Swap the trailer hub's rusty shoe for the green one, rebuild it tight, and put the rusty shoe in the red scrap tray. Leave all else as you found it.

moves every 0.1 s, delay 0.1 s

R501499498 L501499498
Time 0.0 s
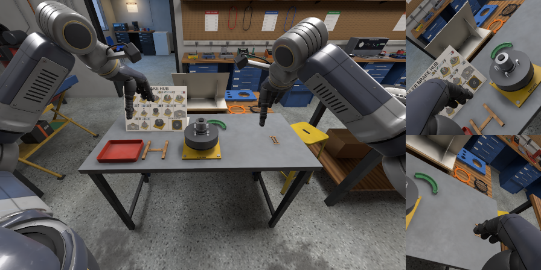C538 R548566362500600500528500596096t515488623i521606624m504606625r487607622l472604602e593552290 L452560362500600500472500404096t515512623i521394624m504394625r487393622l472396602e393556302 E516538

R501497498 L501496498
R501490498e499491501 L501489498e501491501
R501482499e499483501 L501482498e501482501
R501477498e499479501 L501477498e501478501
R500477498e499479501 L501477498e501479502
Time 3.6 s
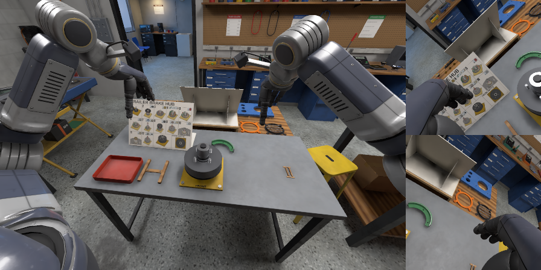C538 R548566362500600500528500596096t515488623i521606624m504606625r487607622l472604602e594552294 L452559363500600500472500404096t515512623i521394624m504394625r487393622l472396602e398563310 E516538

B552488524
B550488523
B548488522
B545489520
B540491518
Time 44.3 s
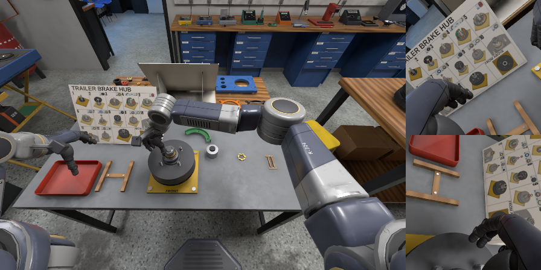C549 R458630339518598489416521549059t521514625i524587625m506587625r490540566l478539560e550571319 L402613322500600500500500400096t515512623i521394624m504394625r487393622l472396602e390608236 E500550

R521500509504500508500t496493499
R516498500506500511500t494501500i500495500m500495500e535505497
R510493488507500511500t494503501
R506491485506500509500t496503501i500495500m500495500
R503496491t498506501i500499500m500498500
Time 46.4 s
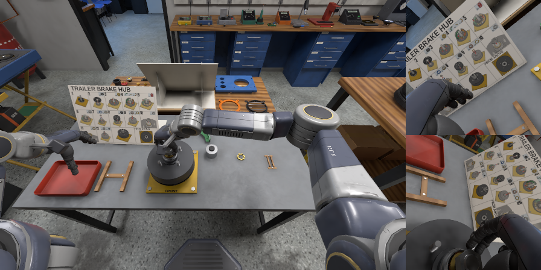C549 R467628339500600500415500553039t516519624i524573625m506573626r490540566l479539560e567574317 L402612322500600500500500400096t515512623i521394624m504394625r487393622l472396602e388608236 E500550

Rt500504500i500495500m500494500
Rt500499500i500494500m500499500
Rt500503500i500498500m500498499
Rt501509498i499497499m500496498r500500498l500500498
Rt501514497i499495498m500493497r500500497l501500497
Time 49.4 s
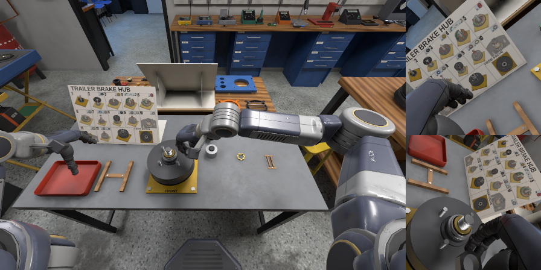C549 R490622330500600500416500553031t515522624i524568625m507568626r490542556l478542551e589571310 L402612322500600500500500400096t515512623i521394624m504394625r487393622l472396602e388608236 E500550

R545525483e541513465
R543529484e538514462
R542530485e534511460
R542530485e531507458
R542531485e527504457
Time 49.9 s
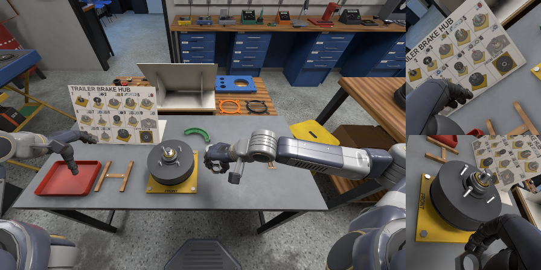C549 R515637322500600500415500553031t515522624i524568625m507568626r490542556l478542551e611578289 L402613323500600500500500400096t515512623i521394624m504394625r487393622l472396602e388608236 E500550

R542531485500500500500e524500456
R542530485e520495458
R542530485e516490463
R541531485
R534533488
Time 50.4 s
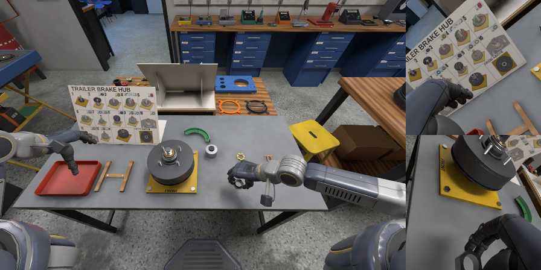C549 R538655314499600500415499553031t515522624i524568625m507568626r490542556l478542551e623577265 L402613323500600500500500400096t515512623i521394624m504394625r487393622l472396602e388608236 E500550

R525532491
R513526495
R504518498t501510498i499495499m499494498r500501500
R500508499t500503500i500498500m500498500
R500502499t500499500i500501500m500501500r500499500
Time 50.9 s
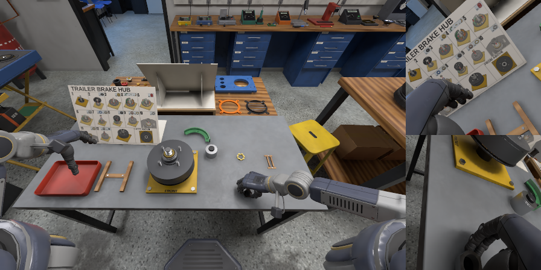C549 R547669311499600500416499554031t515522624i524568626m507568626r490543556l478542551e624578260 L402613323500600500500500400096t515512623i521394624m504394625r487393622l472396602e388608236 E500550

Rt500498500i500502500m500503500r500499500
Rt500497500i500504500m500504500
Rt500495500i500505500m500505500
Rt500490500i500511500m500511500r500500503l500499504
Rt500489500i500512500m500512500r500499504l500499503
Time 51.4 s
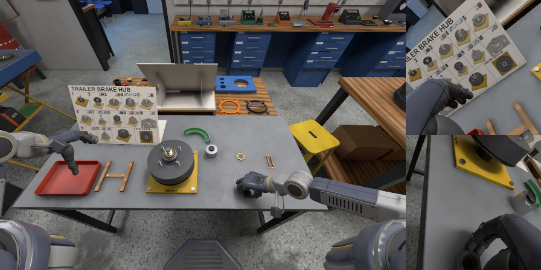C549 R547669311500600500415499553038t515520624i524572625m507572625r490542556l478542551e624578260 L402613323500600500500500400096t515512623i521394624m504394625r487393622l472396602e388608236 E500550

Rt500489500i500510500m500510500r500499507l501498505
Ri500507499m500506500l500500503
R500499499r500500504l500500503
R500490499t500504500i500499500m500501500r500500503l501499504
R500479499t500512500i500494501m500496500r500500501l501499502
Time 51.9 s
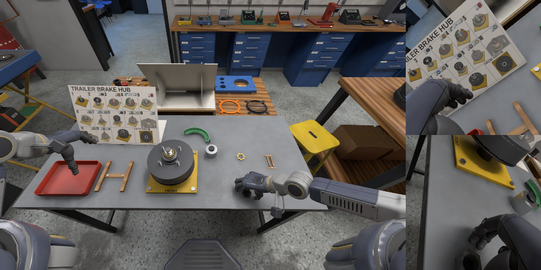C549 R547668311500600500415500553061t515508624i524585625m507584625r490541564l478540557e624578260 L402613323500600500500500400096t515512623i521394624m504394625r487393622l472396602e388608236 E500550

R501475499t501517499i499492500m499493499r500500497l501500498
R500476499t500501500i500497500m500498500r500500501l500500501
R499485499m500499500
Rm500501501r500500502l500500502
hold
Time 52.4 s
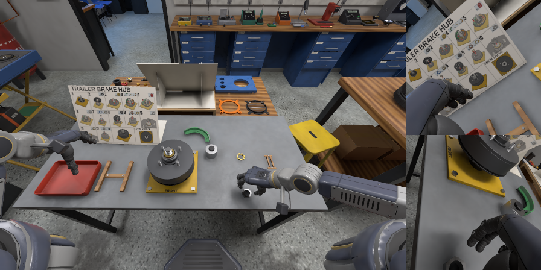C549 R547658311500600500415500553048t515516624i524579625m506579625r490540566l479539559e626570258 L402613323500600500500500400096t515512623i521394624m504394625r487393622l472396602e388608236 E500550

hold
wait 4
Rt500499500i500502500m500499500
Rt500493501i498508501m499489495
Rt500486501i496516501m499471479
Rt500483500i493521499m500467460
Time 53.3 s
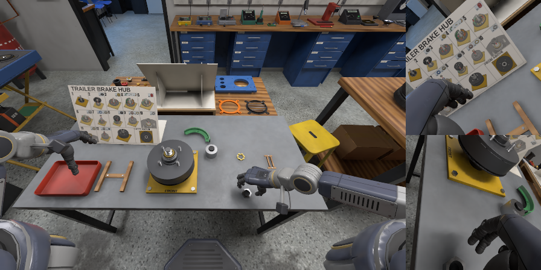C549 R547658311500600500415500553053t515510625i523585626m506572622r490540566l479539559e626570258 L402613323500600500500500400096t515512623i521394624m504394625r487393622l472396602e388608236 E500550

Rt501483499i495514499m500480462
Ri496507499m501492475
Rt500492498i498504498m501499489
Rm501499494
hold
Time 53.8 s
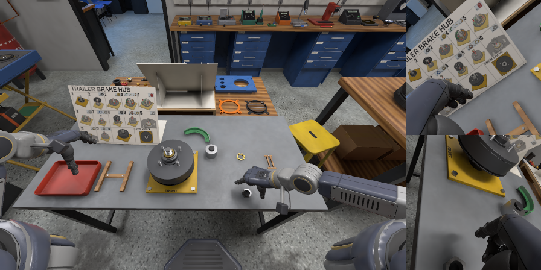C549 R547658311500600500415500553068t515490624i516602625m506544577r490540566l479539559e626570258 L402613323500600500500500400096t515512623i521394624m504394625r487393622l472396602e388608236 E500550

Rm500500498
Rt500499500
hold
Rt500502501i499500500
R494496501499502501500t500512501i500492500
R484490505499505502500t500511501i500489500
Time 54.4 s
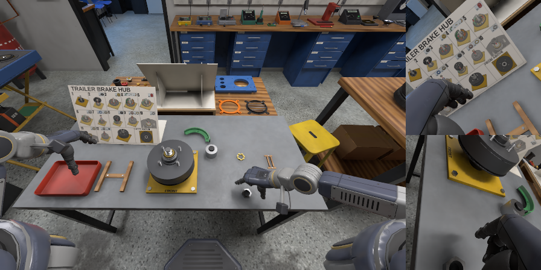C549 R547658311500600500416500554068t515489623i515601625m506544574r490540566l479539559e626570258 L402613323500600500500500400096t515512623i521394624m504394625r487393622l472396602e388608236 E500550

R473483509498508503500t500512500i500490496
R464477512497511504500t500509496i500489488
R459474514497513505500t500511490i501488483
R457473515497514505500t501512484i501490487e482532528
R458473514497514505500t500510486i500497493
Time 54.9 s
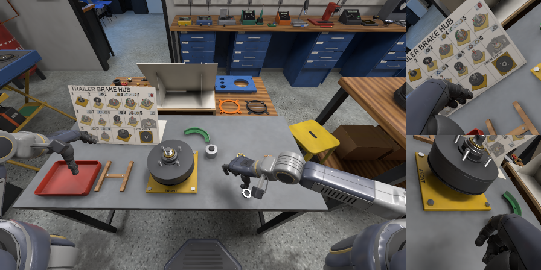C549 R528647317492600495428497569037t516510618i516578611m506544574r490540566l479539559e622583265 L402613323500600500500500400096t515512623i521394624m504394625r487393622l472396602e388608236 E500550

R458473514497513506500t500504492i500498498
R458473514496513506500t500503497
R458473514496514505500t500501499i500497500e465513543
R457474514497514505500t500503500i500495500m500500498r500500499l500500499e461508543
R456476514497513506500t500502500i500499500m500500499r500499500l501500500e458504540
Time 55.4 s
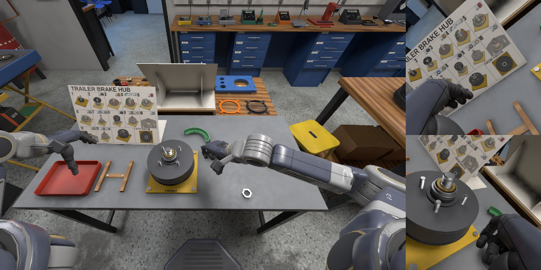C549 R504632326480598492449497586027t516518606i516574607m506544574r490540566l478539559e606596286 L402613323500600500500500400096t515512623i521394624m504394625r487393622l472396602e388608236 E500550

R455480514497513506500t500501500i500502500m500500501e455502537
R454485514497514505500m500500501r500500501l500500501e452501533
R453490515497514505500e450500528
R452496515497513506500e451500522
R459501513498511505500e458501515
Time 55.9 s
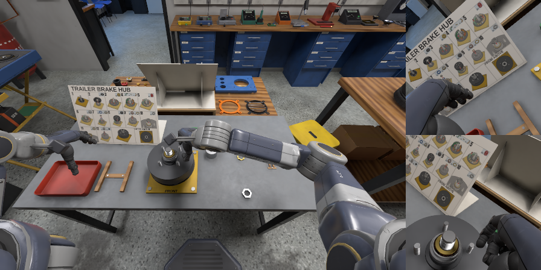C549 R478623335468595492473499596026t516519607i516575607m506544574r490540566l478539560e580596305 L402613322500600500500500400096t515512623i521394624m504394625r487393622l472396602e388608236 E500550

R471504509499509504500e470501508
R485503504e484501503
R496501501500502501500
hold
hold
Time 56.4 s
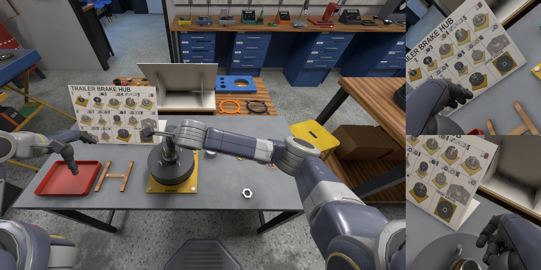C549 R466624339463593494484500599026t516519607i516575607m506544574r490540566l478539560e566597310 L402612322500600500500500400096t515512623i521394624m504394625r487393622l472396602e388608236 E500550

hold
hold
R501508499
R501516498
R502519498500499501500
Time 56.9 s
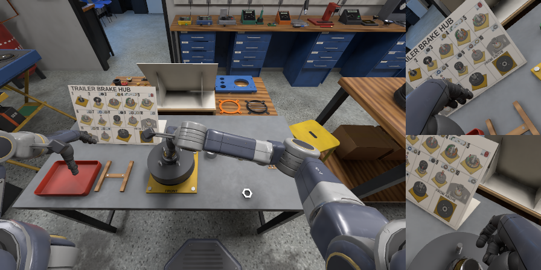C549 R466628339463593494484500599026t516519607i516575607m506544574r490540566l478539560e566599309 L402613322500600500500500400096t515512623i521394624m504394625r487393622l472396602e389608236 E500550

R502519499
R501515499
R501511498
R500506498
Rm500500501
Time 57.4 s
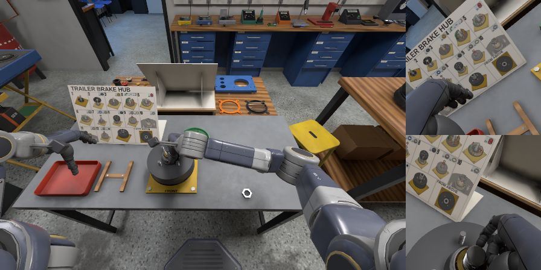C549 R466636339463592493483500599026t516519606i516575607m506544574r490540566l478539560e567603306 L402612322500600500500500400096t515512623i521394624m504394625r487393622l472396602e388608236 E500550

Rt501504500i500496500
Rt501505500i500495500
hold
Rt500498500i500500501
Rt500500499i501498499m500500499r500500499l501500499
Rt500502499i501496499m500500497r500500497l501500497
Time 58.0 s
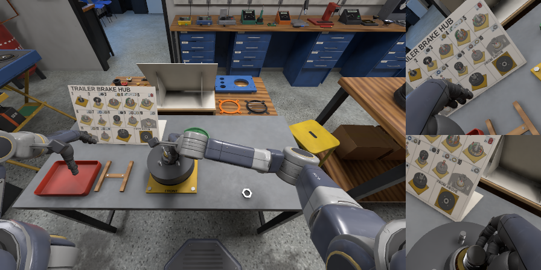C549 R466635339463592493483500599022t517521607i517572608m506544574r490540566l478539560e567603306 L402612323500600500500500400096t515512623i521394624m504394625r487393622l472396602e388608236 E500550

Rm500500497
R500496498t500504499i500496499m500500497r500500497l501500497e500495503
R500492498m500500497r500500497l500500498
R501485499t500503499m500500497r500500497l500500498
R501480499m500500497r500500497l500500498
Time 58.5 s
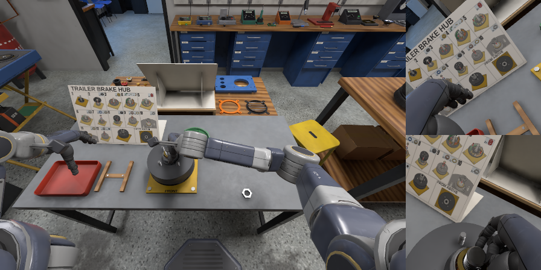C549 R466634339463593493483500599022t517521606i517572608m506544570r490540562l479539556e567602307 L402613322500600500500500400096t515512623i521394624m504394625r487393622l472396602e388608236 E500550

R501477499m500500497l500501498
R501478499t499501499i500497499r500501499
R502487499m500500499r500502500l500501500
Rm500500501
R501499499
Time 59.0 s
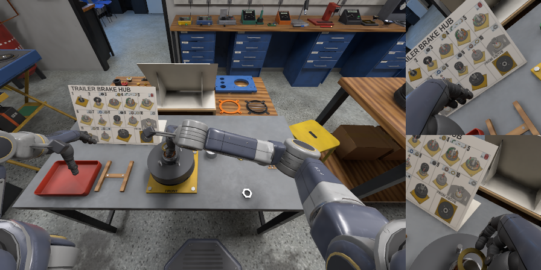C549 R466624339463593493483500599022t517521606i517572608m506544566r490541560l479540554e567598309 L402613322500600500500500400096t515512623i521394624m504394625r487393622l472396602e389608236 E500550

hold
R502499498
R511499493e509499498
R522500487e520502494
R533502481e529509486
R541507475e536513478
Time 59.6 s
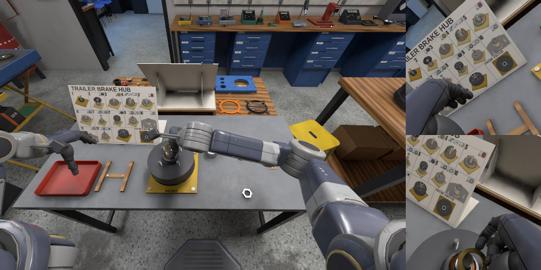C550 R473624335463593494483500599022t517521606i517572608m506544567r490542560l478541554e575599306 L402613322500600500500500400096t515512623i521394624m504394625r487393622l472396602e389608236 E500550

R542515474500500499500e539516472
R539524476e538518466
R533533480t500502500i501496499m500500501l500500501e534518461
R528539483i501497499e530515460
R525542484500500500500e527511461
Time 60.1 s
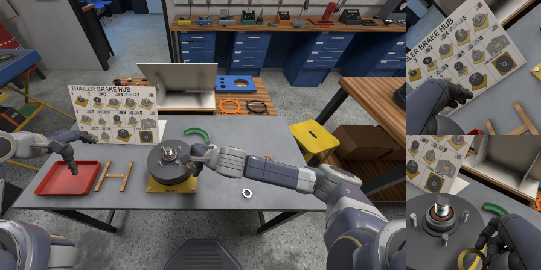C549 R492635324463593494483500599022t516521606i517572608m506544567r490542560l478541554e591607291 L402612323500600500500500400096t515512623i521394624m504394625r487393622l472396602e388608236 E500550

R523544485i500497499e524507463
R522545486e520503467
R522544486e517500470
R518542489e511501476
R512539492e505504483
